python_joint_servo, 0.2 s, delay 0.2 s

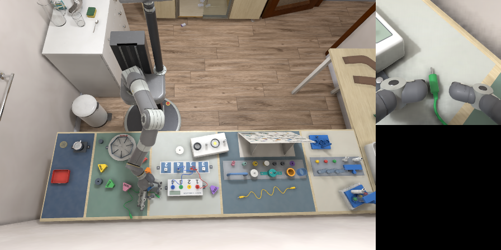R joints -26 64 -34 105 118 64 -78, 750 93 821, 66 41 -63, 63 -75 17, 24, tips 0 -25 158, 30 125 157, 0 23 160, -30 123 159. Torso joints 790. Base. Camera 767 264 2279, -33 5 -94, 6 100 3
arm.servo_j([-0.456, 1.122, -0.597, 1.829, 2.061, 1.123, -1.356])
arm.gripper.move(0.024)
arm.move_thumb(0.000, -0.025, 0.158)
arm.move_index(0.030, 0.125, 0.157)
arm.move_middle(0.000, 0.023, 0.160)
arm.move_ring(-0.030, 0.123, 0.159)
torso.move(0.790)
base.move(0.000, 0.000, 0.000)

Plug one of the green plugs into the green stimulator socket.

arm.servo_j([-0.461, 1.189, -0.594, 1.762, 2.103, 1.111, -1.341])
arm.move_thumb(0.000, -0.025, 0.159)
arm.move_ring(-0.030, 0.125, 0.157)
torso.move(0.789)
